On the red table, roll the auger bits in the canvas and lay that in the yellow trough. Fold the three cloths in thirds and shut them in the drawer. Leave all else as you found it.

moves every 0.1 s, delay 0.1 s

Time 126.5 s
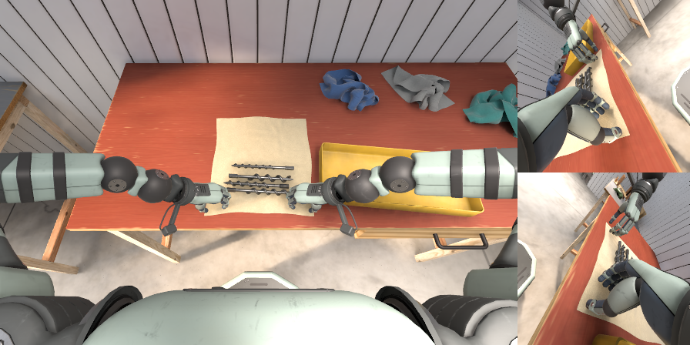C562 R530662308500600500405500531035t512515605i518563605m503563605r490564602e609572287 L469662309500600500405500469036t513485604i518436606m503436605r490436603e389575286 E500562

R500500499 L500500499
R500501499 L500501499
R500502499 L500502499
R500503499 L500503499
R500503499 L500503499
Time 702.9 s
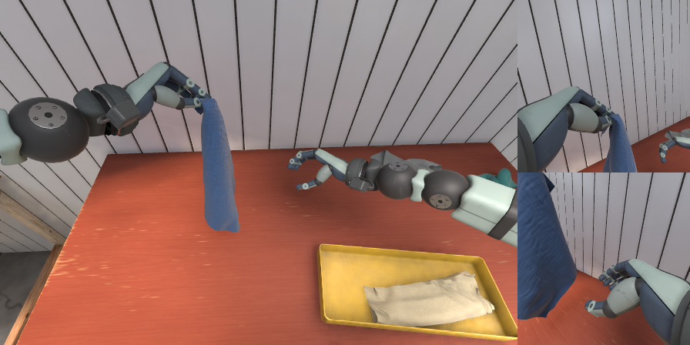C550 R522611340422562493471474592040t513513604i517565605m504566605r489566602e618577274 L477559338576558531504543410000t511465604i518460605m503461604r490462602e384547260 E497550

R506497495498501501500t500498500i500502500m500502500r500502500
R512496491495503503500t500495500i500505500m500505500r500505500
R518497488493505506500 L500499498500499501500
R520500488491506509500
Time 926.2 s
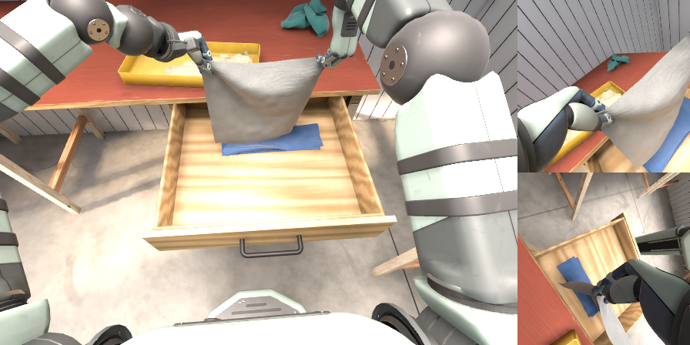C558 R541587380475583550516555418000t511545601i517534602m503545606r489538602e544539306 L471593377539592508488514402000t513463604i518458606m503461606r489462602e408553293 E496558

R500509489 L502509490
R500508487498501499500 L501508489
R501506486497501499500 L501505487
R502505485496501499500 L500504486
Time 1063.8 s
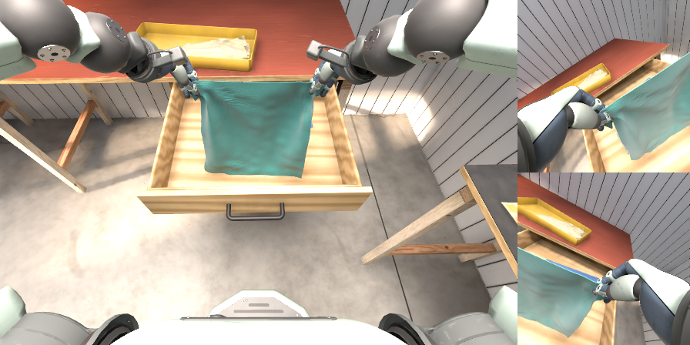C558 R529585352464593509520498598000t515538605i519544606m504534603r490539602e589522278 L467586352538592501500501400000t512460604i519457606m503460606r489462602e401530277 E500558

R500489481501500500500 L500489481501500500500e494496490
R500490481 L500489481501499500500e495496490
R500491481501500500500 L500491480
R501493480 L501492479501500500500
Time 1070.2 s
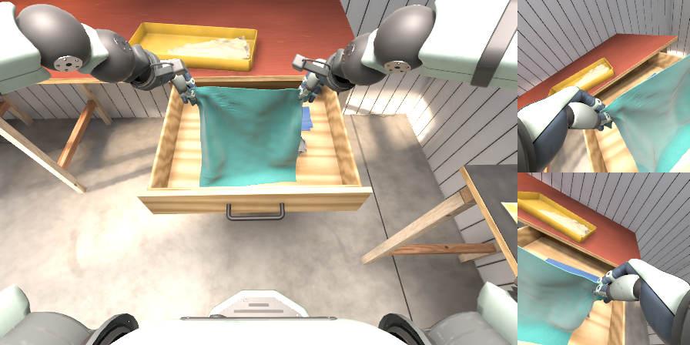C558 R525596361463593507518500598000t515538605i519544606m504534603r490539602e584527287 L464596359537593501503500400000t512460604i519457606m503460606r489462602e402534282 E500558

R500504510 L500505505500499500500
R500504510500498500500 L500506505500498500500
R499505511 L500506506
R499505511501498500500 L500506506500498500500
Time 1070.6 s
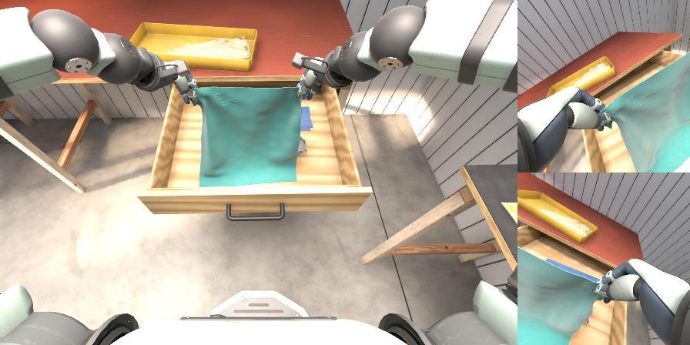C558 R525598366463593505515500599000t515538605i519544606m504534603r490539602e582530290 L463598361537593501504500400000t512460604i519457606m503460606r489462602e403536284 E500558

R500505510 L500505505
R500503508500499500500 L500505504
R500502505500499500500 L500503503500499500500
R500501504 L500502502
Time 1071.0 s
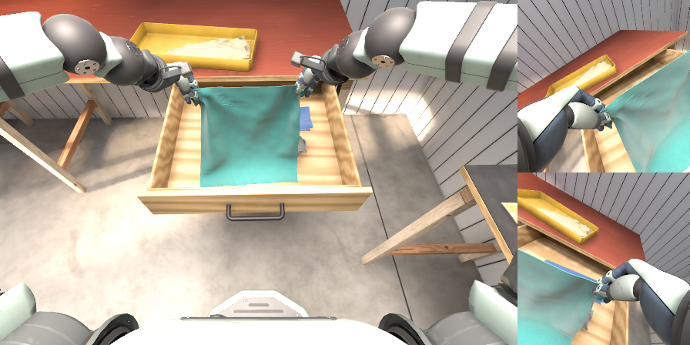C558 R525600369463593505513500599000t515538605i519544606m504534603r490539602e581531292 L463601364537593502506500400000t512460604i519457606m503460606r489462602e404537286 E500558

R500501502
R500500500500500500500
hold
hold
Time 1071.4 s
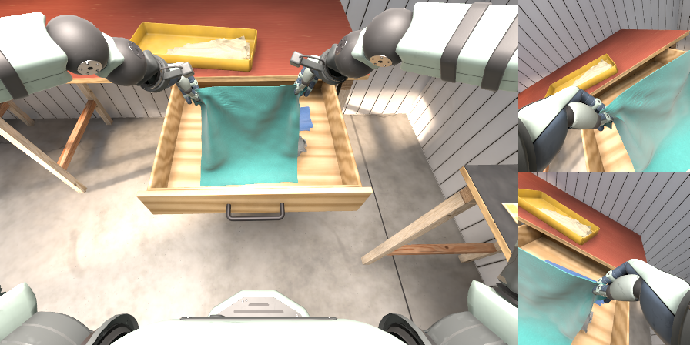C558 R525601370463593505513500599000t515538605i519544606m504534603r490539602e581532292 L463601364537593502506500400000t512460604i519457606m503460606r489462602e404537286 E500558

hold
hold
R501502498 L500503500
R501506498 L500507500
R501511498 L500511501
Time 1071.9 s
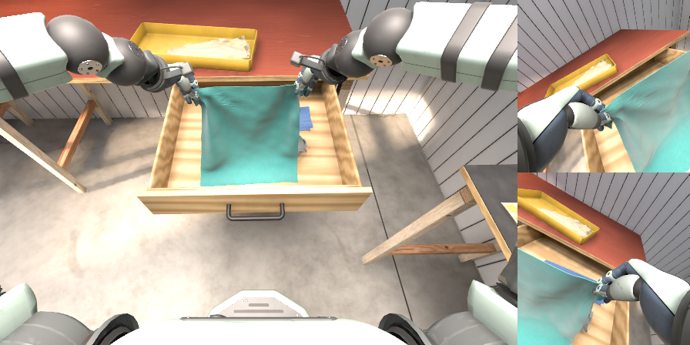C558 R525601370463593505513500599000t515538605i519544606m504534603r490539602e581532293 L463602364537593502506500400000t512460604i519457606m503460606r489462602e404537287 E500558

R500514497 L501513502501501499500
R500515496 L501514501500501499500
R500514495499500500500 L500514499
R500513495498499500500 L500513498499500500500
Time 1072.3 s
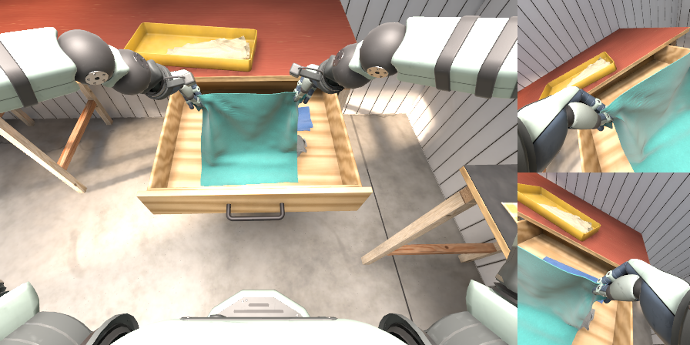C558 R525607369463593505513500599000t515538605i519544606m504534603r490539602e581535294 L463608365538593502505500400000t512460604i519457606m503460606r489462602e404540288 E500558

R501513494498499500500 L500514496498500500500
R501513494498499500500 L500514495498500500500
R501513493497500500500 L500513494497500500500
R500513492497499501500 L500513493497500500500
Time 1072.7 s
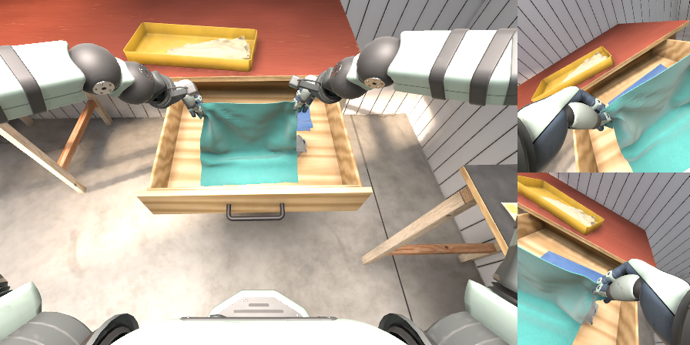C558 R525613367463593501512503599000t515539605i519544606m504534603r490539602e582537295 L463614364538593499505497400000t512460604i519457606m503460606r489462602e404542290 E500558

R500513492497499501500 L501513492497500500500
R501513493497499500500e502510504 L501513492497500500500
R501513493497499500500 L500513493497500500500
R501513493497499500500 L500513493497500500500
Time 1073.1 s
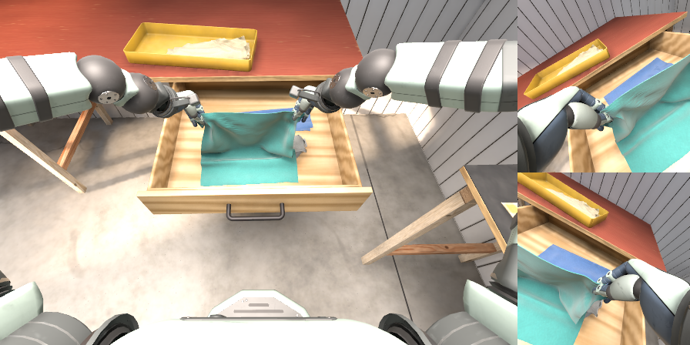C558 R525618364463593497511508599000t515539605i519544606m504534603r490539602e583540296 L463619361538592495505493400000t512460604i519457606m503460606r489462602e404544290 E500558

R500512493497499501500 L500513493497500499500
R500512493497500501500 L500512493497500499500
R501511493497500500500 L500510494497500500500
R501508495 L501508495
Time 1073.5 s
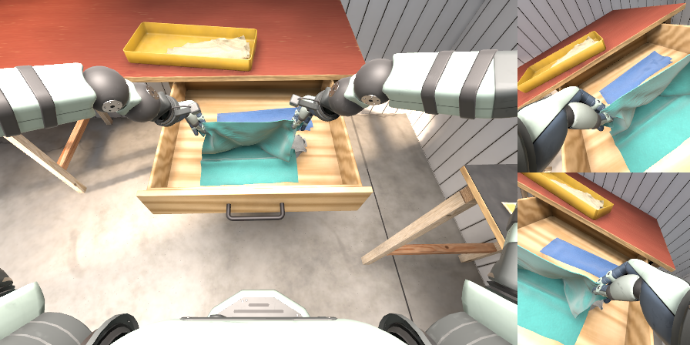C558 R525624362462592492510512599000t515539605i519545606m504534603r490539602e583542297 L463625358539592491504488401000t512460604i519457606m503460606r489462602e404546291 E500558

R500505496499499500500 L501505496499499500500
R500503497 L500502497499499500500
hold
hold
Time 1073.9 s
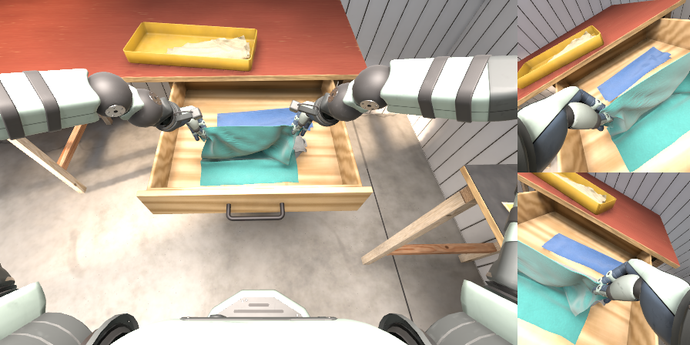C558 R525626361462592491509514599000t515539605i519545606m504534603r490539602e583543297 L463627357538592489505486401000t512460604i519457606m503460606r489462602e404547292 E500558

hold
hold
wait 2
R500499496499500500500 L501500496499500500500
R500500493498500500500 L501501493
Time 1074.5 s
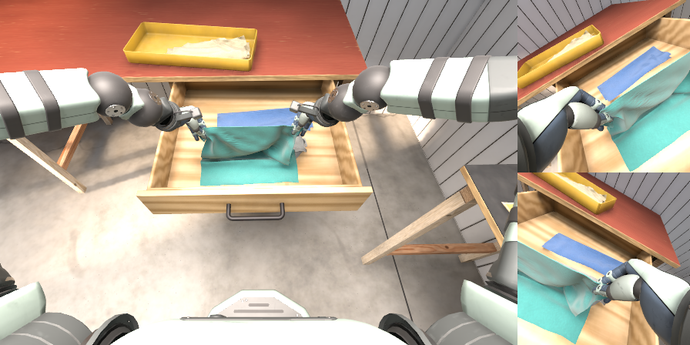C558 R525626360462592490509514599000t515539605i519545606m504534603r490539602e583542297 L464627357538592489505486401000t512460604i519457606m503460606r489462602e404546292 E500558

R500501490497499500500 L500501489498500500500e497503499
R501501487497499500500 L499501487497500500500
R501501486497499500500 L500502486496500500500
R500502486497499501500 L500502485496500500500
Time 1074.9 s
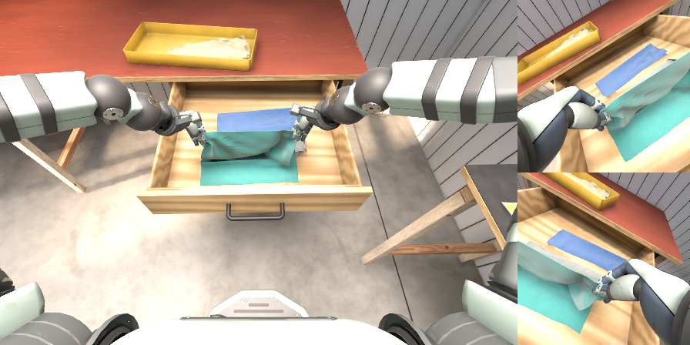C558 R525627355462591486508518598000t515539605i519545606m504534603r490539602e585542296 L464628352539591485505482402000t512460604i519457606m503460606r489462602e402547291 E500558

R500502486497499501500 L500501486496500500500
R500502486496499500500 L500502485496501500500
R501501486496499500500 L500502485496501500500
R500502486496499500500 L500502485496500500500
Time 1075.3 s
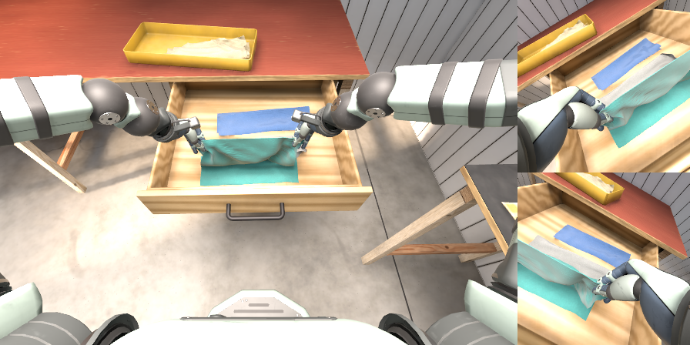C558 R525628350461590481507523597000t515539605i519545606m504534603r490539602e586541295 L463629346539590480504477403000t512460604i519457606m503460606r489462602e401546289 E500558

R501502486496499500500 L500502487496500500500
R500503486496498500500 L501503487496500500500
R500503486496498501500 L500503486496500500500
R501503487496499501500 L500502486496500500500
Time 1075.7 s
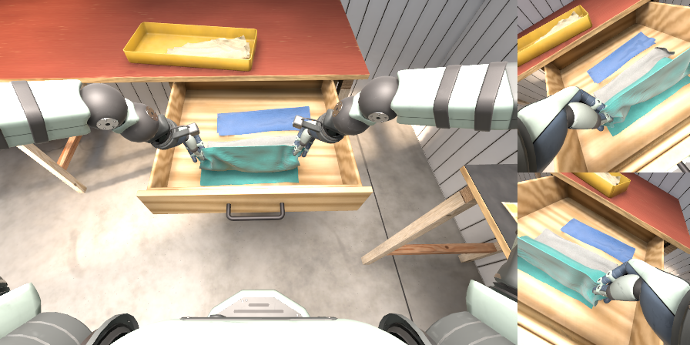C558 R525629344461589475504529596000t515539605i519545606m504534603r490539602e587541295 L464630341539589475504471404000t512459604i519457606m503460606r489462602e400546288 E500558

R501503487496499500500 L500502487496500500500
R500502489497499500500 L501502489496500500500
R500501491497499500500 L500502491
R501501493 L500502493498500500500
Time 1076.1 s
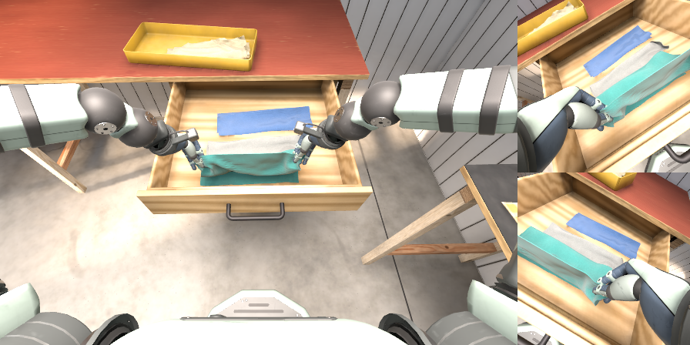C558 R525630340461587470503533594000t515539605i519545606m504534603r490539602e588541294 L464631336539587471504467406000t512459604i519457606m503460606r489462602e400546288 E500558

L500501495
hold
L500499499
hold
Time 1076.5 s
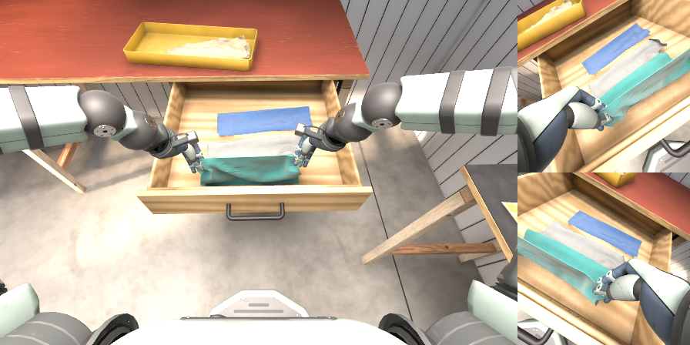C558 R525630339461587470503534594000t515539605i519545606m504534603r490539602e588541294 L464631335539587470504466406000t512459604i519457606m503460606r489462602e399546288 E500558

hold
hold
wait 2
R500501499499499500500 L500501499
R500503500 L500503498499499500500
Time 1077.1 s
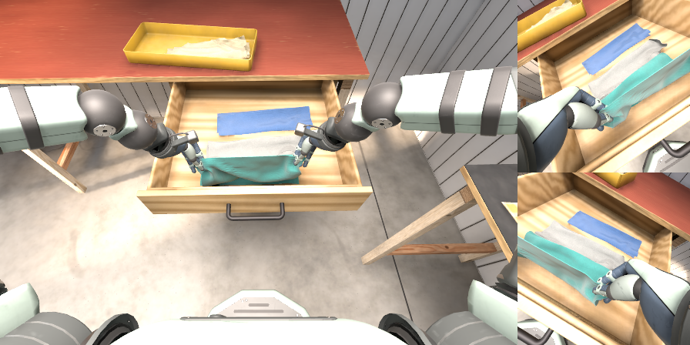C558 R525630339462587470503534594000t515539605i519545606m504534603r490539602e588541294 L464631336539587470504466406000t512459604i519457606m503460606r489462602e399546288 E500558

R500505500498499500500 L500505498498499500500
R500506500498499500500 L500505497498499500500
R500506500498499500500 L501505497498499500500
R500505500498499500500 L501505497498499500500
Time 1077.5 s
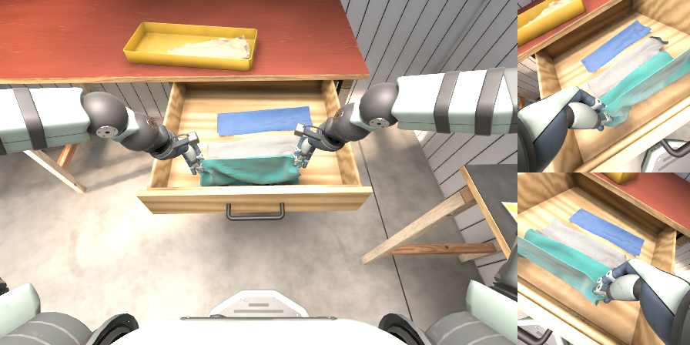C558 R525633339462586467501537593000t515539605i519545606m504534603r490539602e587543295 L464633335539586468505464407000t512459604i519457606m503460606r489462602e400547288 E500558

R500505500498499500500 L500505498498499500500
R500505500498499500500 L500505497498499500500
R499506500498499500500 L500505497498499500500
R499505500 L500505498498499500500
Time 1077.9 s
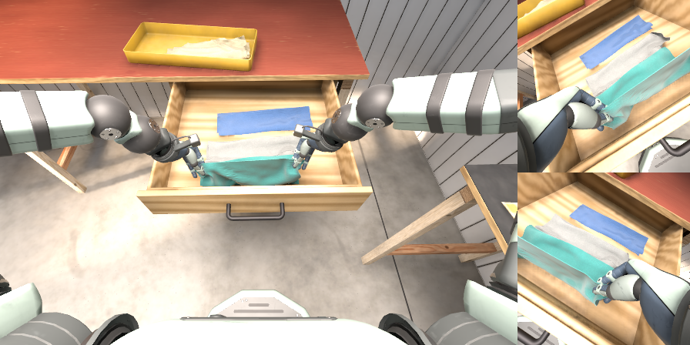C558 R525635340463585464500539592000t515539605i519545606m504534603r490539602e586544297 L464636334540585467506461408000t512459604i519457606m503460606r489462602e400548289 E500558

R500505500499499500500 L500505499498499500500
R500505500498499500500 L501505499
R500506500498499500500 L501506499498499500500
R500506500498499500500 L500506500
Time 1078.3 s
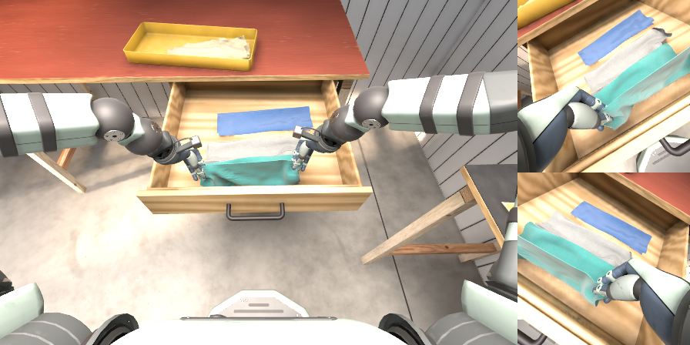C558 R524637340463584461499542591000t515539605i519545606m504534603r490539602e585546298 L464638334540585465507459409000t512459604i519457606m503460606r489462602e401549291 E500558

R501505501 L500505500498499500500
R500505501498499500500 L500504501
R500505501 L500505501498499500500
R500505502498500500500 L500505502
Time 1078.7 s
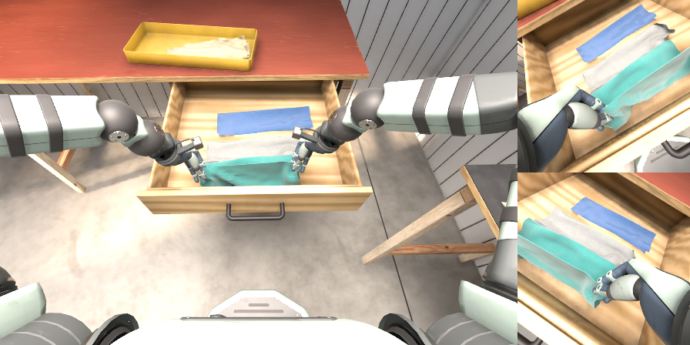C558 R525640341464583458498544590000t515539605i519545606m504534603r490539602e584547300 L464640334541584463508457410000t512459604i519457606m503460606r489462602e402550292 E500558

R500504502 L500504502
R500504503499499500500 L500503503499500500500
R500504503499499500500 L500504503498500500500
R500504503 L501504503
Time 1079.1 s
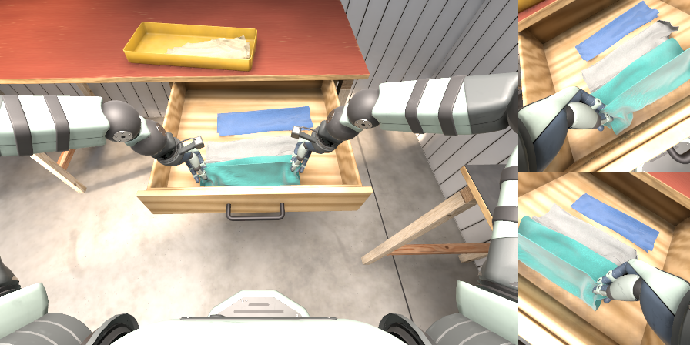C558 R525642342464583456497546589000t515539605i519545606m504534603r490539602e582549301 L464642336541583462508455411000t512459604i519457606m503460606r489462602e403551293 E500558

R500503504499500500500 L500503504499499500500
R500502504 L500502504e502507504
R500502504499499500500 L500502504499500499500
R500503504499499500500 L500503504
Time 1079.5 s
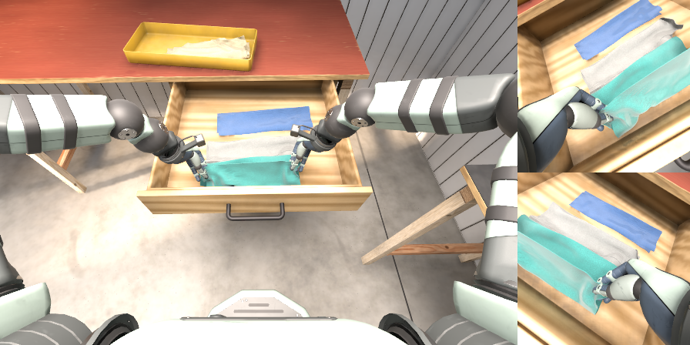C558 R524643344464582455497547588000t515539605i519545606m504534603r490539602e581550302 L464644338541582461509453412000t512459604i519457606m503460606r489462602e404554295 E500558

R501503505499500500500 L500503505499500500500
R501502504499500500500 L500502505
R500502504499500500500 L500502504499500500500
R500502504 L500502504499500500500
